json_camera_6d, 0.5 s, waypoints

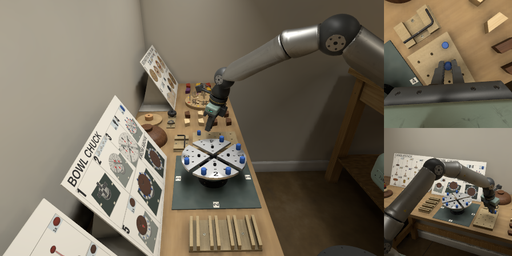R 70 -4 996, -21 79 58, 43 -45 78, 15. Base. Camera 556, -2 -87 -50
{"arm": {"position": [0.070, -0.004, 0.996], "rotation": [-0.875, -0.417, 0.246, 0.434, -0.452, 0.779], "gripper": 0.015}, "base": [0.000, 0.000, 0.000]}

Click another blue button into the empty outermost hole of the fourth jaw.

{"arm": {"position": [0.044, -0.001, 0.872], "rotation": [-0.928, -0.346, 0.139, 0.302, -0.475, 0.827], "gripper": 0.000}, "base": [0.000, 0.000, 0.000]}
